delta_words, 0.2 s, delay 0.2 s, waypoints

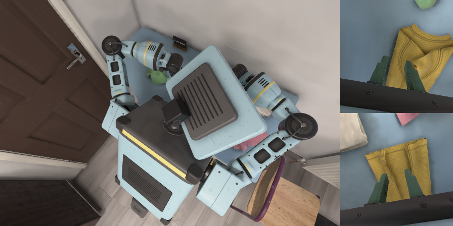R 232 828 433, 0 100 0, -59 0 -81, 34. L -39 831 522, 1 100 1, 58 -1 81, 34. Base. Camera 1746, -10 92 38, 99 10 0

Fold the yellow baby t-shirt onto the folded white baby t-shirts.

R right 0 L right 1 down 1 B500524498
